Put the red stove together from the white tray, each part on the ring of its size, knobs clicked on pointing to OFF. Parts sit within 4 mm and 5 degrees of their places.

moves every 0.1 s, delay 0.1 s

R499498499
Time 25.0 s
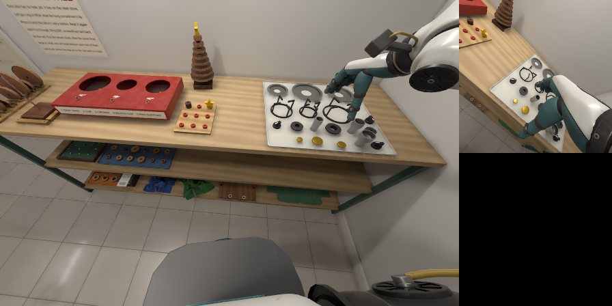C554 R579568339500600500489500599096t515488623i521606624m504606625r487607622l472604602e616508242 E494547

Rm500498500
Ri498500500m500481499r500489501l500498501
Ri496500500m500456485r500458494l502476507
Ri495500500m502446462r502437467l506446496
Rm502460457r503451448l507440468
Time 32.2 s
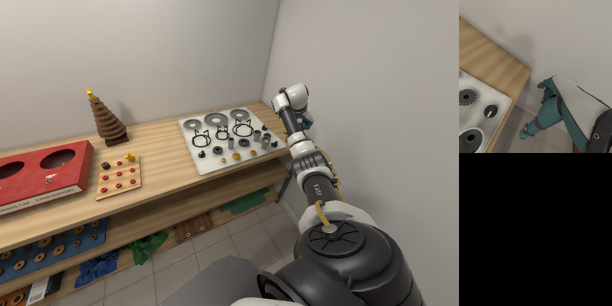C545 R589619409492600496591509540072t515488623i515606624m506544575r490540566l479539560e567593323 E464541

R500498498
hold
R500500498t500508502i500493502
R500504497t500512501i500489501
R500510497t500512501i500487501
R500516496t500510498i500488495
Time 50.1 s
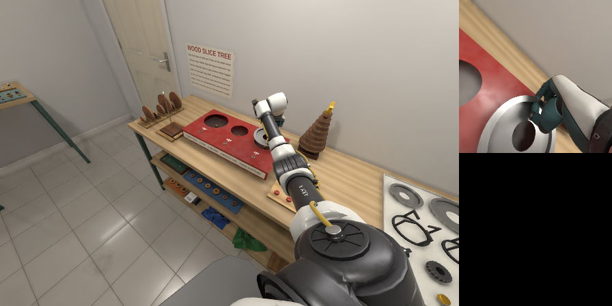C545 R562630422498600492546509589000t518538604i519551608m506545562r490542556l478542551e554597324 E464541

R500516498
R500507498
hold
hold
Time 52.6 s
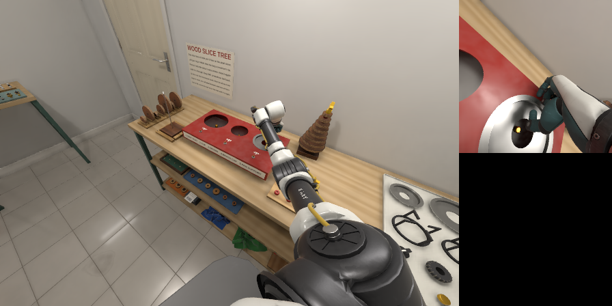C545 R562638421498600492546508589020t517523606i517571608m506543574r490540566l478539559e554601322 E464541

R499490495500501499500
R499478497
R502468492501506500500
R506466481501513501500
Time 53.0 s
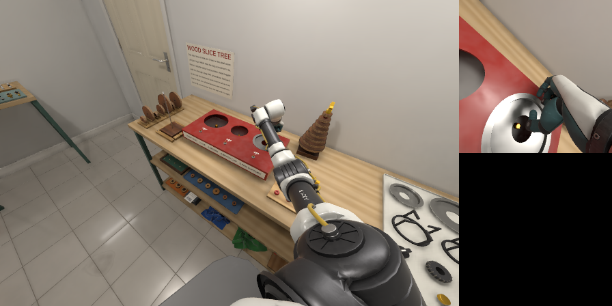C545 R561635419498600492546508588020t517523606i517571608m506543574r490540566l478539559e555601322 E464541

R509474470500519501500
R511484465500521501500
R511493464500521501500
R512498462500522501500
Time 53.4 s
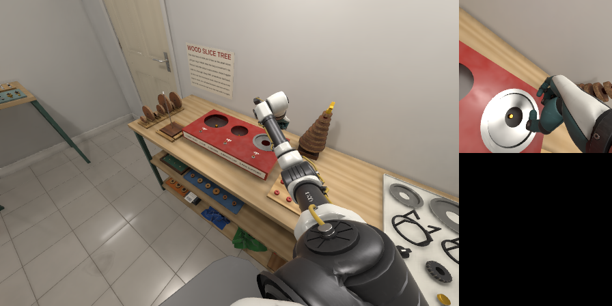C545 R564625411496600494563508577020t517523606i517571608m506543574r490540566l478539559e563602319 E464541

R512498461500521501500
R513498459500520501500
R511498466499515501500
R506499479
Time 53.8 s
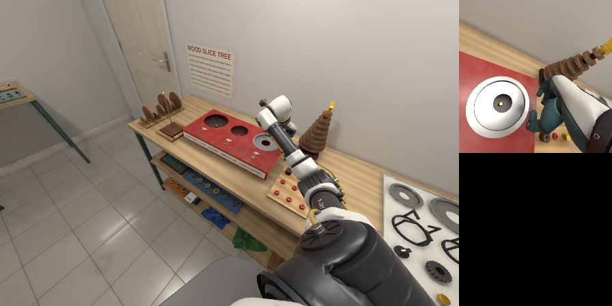C545 R569625397493600496582508557020t517523606i517571608m506543574r490540566l478539559e576603312 E464541

hold
hold
R500498500500500500500
R500498499
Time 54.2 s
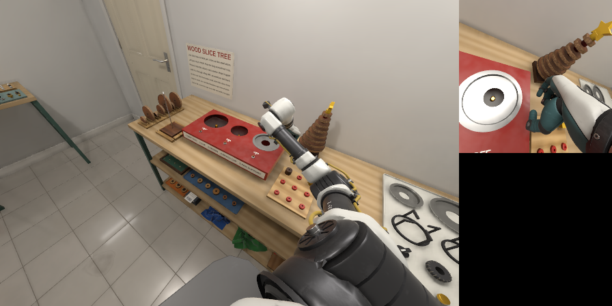C545 R570625392492600496585509551020t517523606i517571608m506543574r490540566l478539559e582600309 E464541

hold
hold
B498498498
B494495495
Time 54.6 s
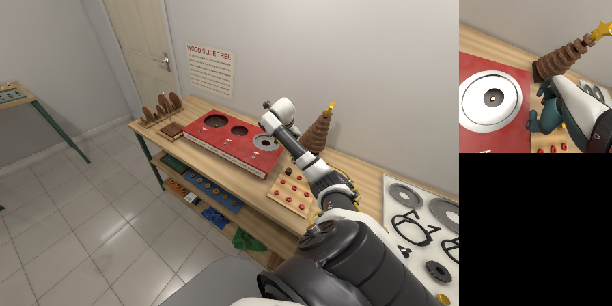C545 R570625392492600496585509551020t517523606i517571608m506543574r490540566l478539559e582600309 E464541

B489491492
B484488489
B480485485
B476482481
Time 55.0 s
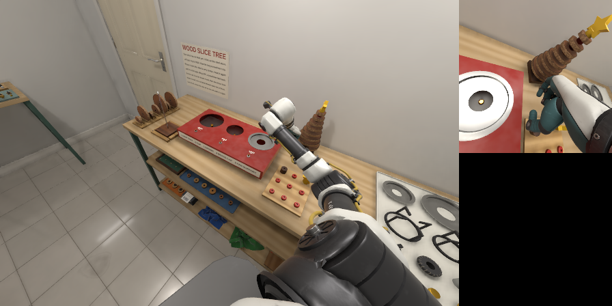C545 R571625392493600496585509551020t517523606i517571608m506543574r490540566l478539559e584600309 E464541

B473479479
B470476477
B467474475
B464473472
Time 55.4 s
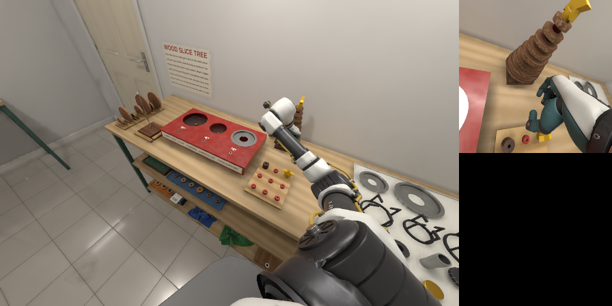C545 R571625392492600496585509551020t517523606i517571608m506543574r490540566l478539559e586600308 E464541

B462472471
B461470470
B460470470
B460470470
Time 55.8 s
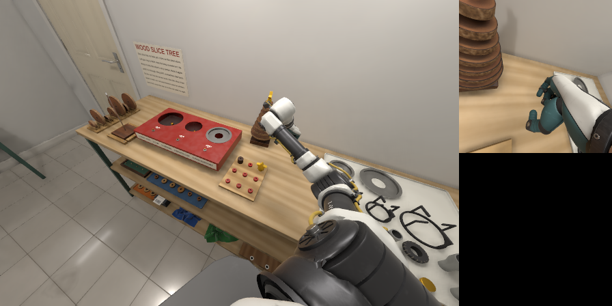C545 R571625392492600496585509551020t517523606i517571608m506543574r490540566l478539559e583600309 E464541

B461470470
B462471471
B464473472
B466474473
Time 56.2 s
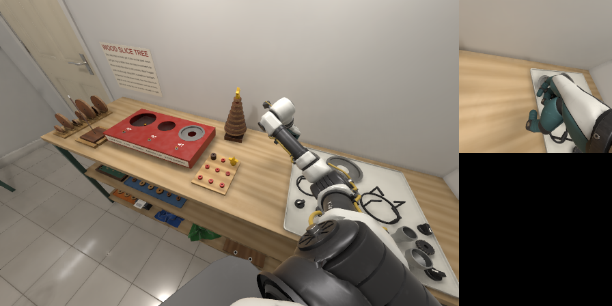C545 R570625392492600496585509551020t517523606i517571608m506543574r490540566l478539559e582600309 E464541

B469476475
B471478478
B475481481
B479483484
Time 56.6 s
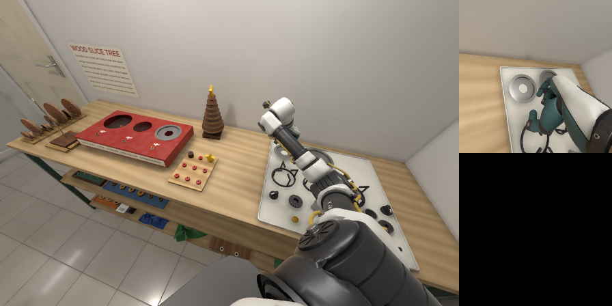C545 R570625392492600496585509551020t517523606i517571608m506543574r490540566l478539559e582600309 E464541

B483486487
B487490490
B492494493
B497497497
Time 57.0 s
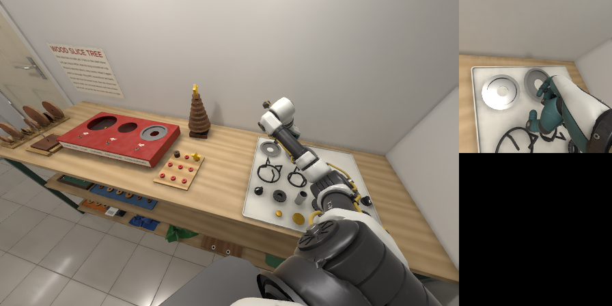C545 R570625392492600496585509551020t517523606i517571608m506543574r490540566l478539559e581600309 E464541

hold
hold
hold
hold
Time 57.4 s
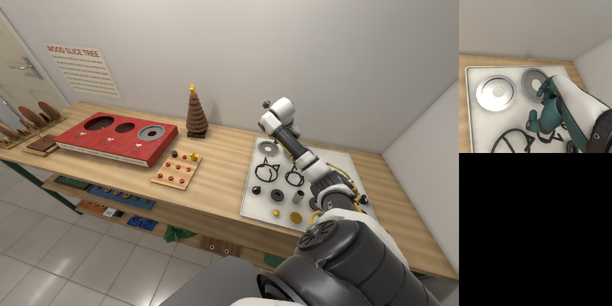C545 R570625392492600496585509551020t517523606i517571608m506543574r490540566l478539559e582600309 E464541

hold
hold
hold
R501498514t500501500
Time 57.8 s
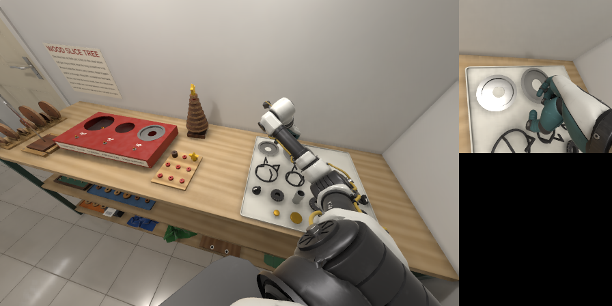C545 R570625392492600496585509551020t517523606i517571608m506543574r490540566l478539559e582600309 E464541

R503498529t501504499i501495498m500500499r500500499
R503499542500499500500t500501500i500499500m500500501r500501500
R503500546t500506499i501494498m500500499r500501499l501500499
R503499544t500499500i500499500m500500501r500500501l501500500
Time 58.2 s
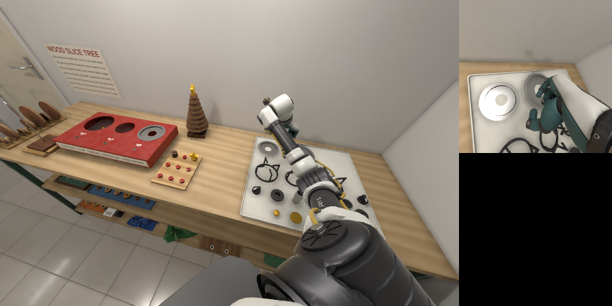C545 R572625402492600495585509551016t517525606i517568607m506543574r490540565l478539559e570602316 E464541

R503498539501499499500t500499501i500501501
R503498530501499499500t500498501
R501498517
hold
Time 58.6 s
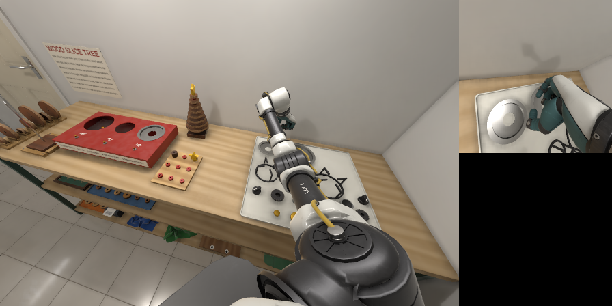C545 R573625417492600495585509552016t517525607i517569608m506543575r490540566l479539559e553594326 E464541

hold
hold
hold
R502516498
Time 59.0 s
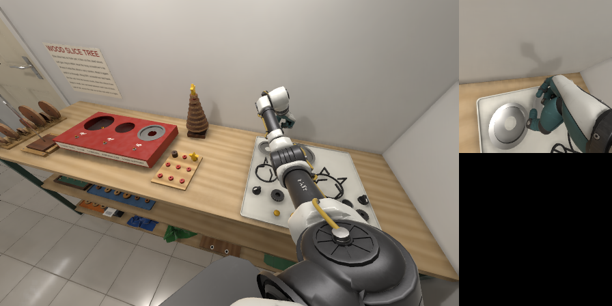C545 R573626419492600495585509553016t517525607i517569608m506543575r490540566l479539559e551592328 E464541

R503534498
R503552498
R503553498
R502548498
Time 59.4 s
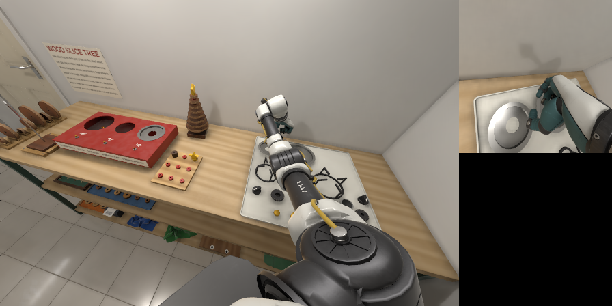C545 R574637419493600495585509553016t517525607i517569608m506543575r490540566l479539559e550594327 E464541

R501538498
R499526498
R499516497
R500506497
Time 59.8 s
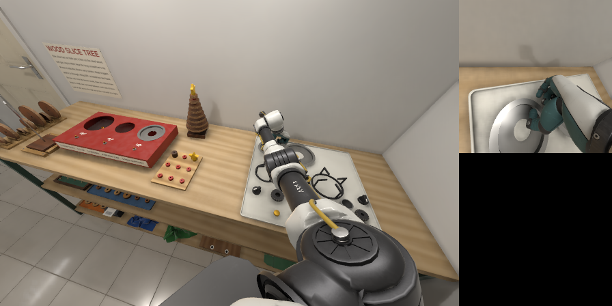C545 R574652419492600495585509553016t517525607i517569608m506543575r490540566l479539559e546594327 E464541

hold
hold
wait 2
Rt500505500i500495500
hold
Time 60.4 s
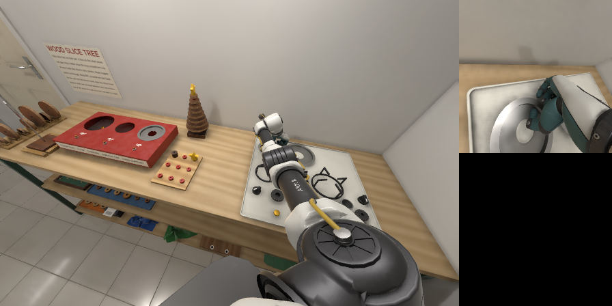C545 R575656419493600496585509553016t517525607i517569608m506543575r490540566l479539559e545593328 E464541

Rt501504500i501495500
Ri501495500
Rt500501500i500495500
Rt500502500i500495500
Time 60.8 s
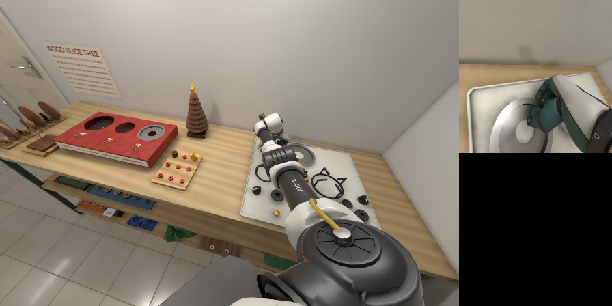C545 R575656419493600496585509553008t518530607i518563608m506543575r490540566l479539559e545593328 E464541

Rt500503500i501495500
Rt500504500i501495500
Rt500504500i501495500
Rt500502498i500497498m500500499
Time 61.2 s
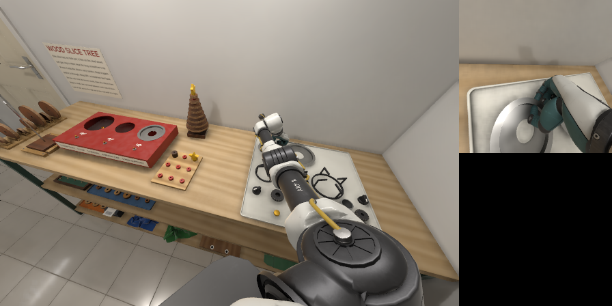C545 R575656419493600496585509553003t517532607i519558608m506543575r490540566l479539559e545593328 E464541

Rt501509495i501491494m500500497r500500497l500500498
Rt502515491i503485489
Rt503517491i504484489m500500497r500500497l500500497
Rt502514494i503485490m500500497r500500497
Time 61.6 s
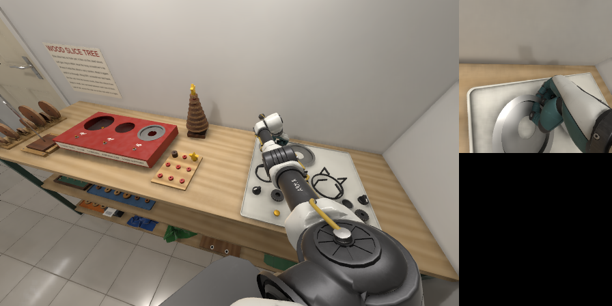C545 R575656419492600495585509553000t518539602i519553607m506543572r490540564l479539557e545593328 E464541

Rm500500497r500500497l501501498
Ri504483488m500500497r500500497l501501498
Rt502514493i504482487m500500497r500500497l500501498
hold
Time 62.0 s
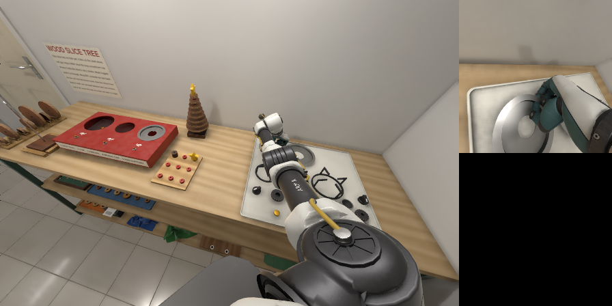C545 R575656419493600496585509553000t518540603i519553608m507544568r490540560l479540555e545593328 E464541

R499496497t502515492m500500497r500501497l500500498
R499487497
R499476497i504482486m500500497l500501498
R500459497
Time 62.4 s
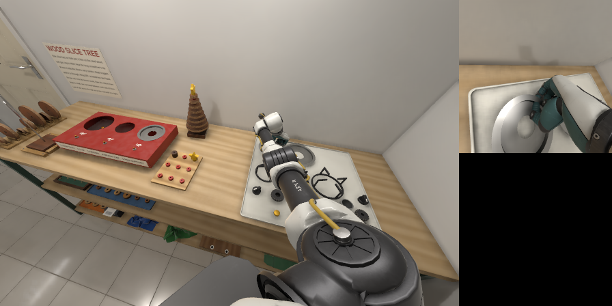C545 R574654419493600496585509553000t517540604i519553609m507544565r490541557l479541552e545593328 E464541

R500447496m500501499r499501499
R500438497500499500500
R496439497500497500500
R483446496499493500500i504482485r500502499
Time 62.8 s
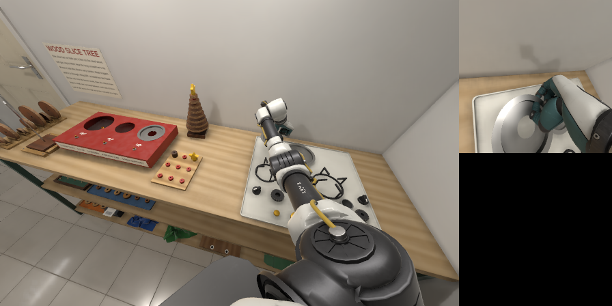C545 R574635419493600496584508553000t517540604i519553609m507544563r490541556l478542551e551595326 E464541

R466457493499490500500
R452473491500487500500
R444486490500485500500
R441495490500483501500
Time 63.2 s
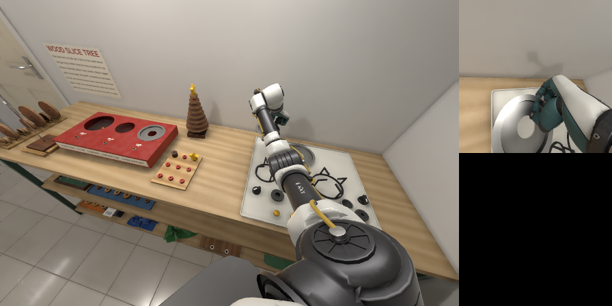C545 R561621417494600495576508564000t517540604i519553609m507545563r490543556l478542551e550595326 E464541

R440497491499482501500
R440498491500481501500
R440498491500481500500
R441498490500480500500
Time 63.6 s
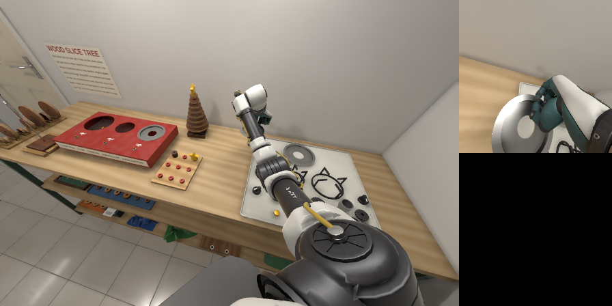C545 R539620414495600493559508580000t517540604i519553609m507545563r490543556l478542551e542601324 E464541

R441498491500480500500
R442498491500479501500
R442498491500480501500
R443497491500480500500
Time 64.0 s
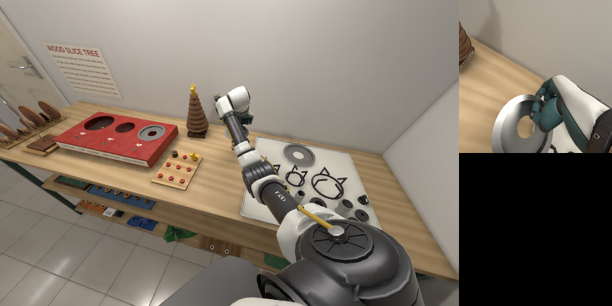C545 R517621411497600492536508593000t517540604i519553609m507545563r490543556l478542551e530604321 E464541

R442498491500480500500
R441499490500480500500
R440498490500480501500
R440497490500481500500
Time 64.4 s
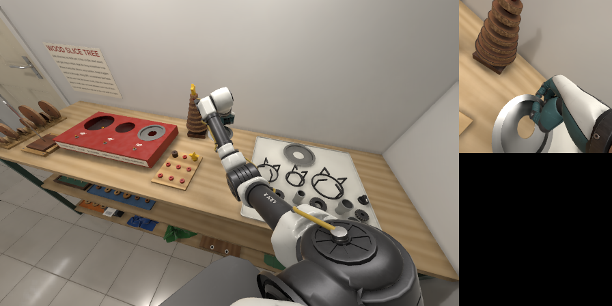C545 R495621407500600492510508599000t517540604i519553609m507545563r490543556l478542551e518604318 E464541

R440497491500483500500
R439498491500484500500
R441498490500486501500
R445498490500488501500
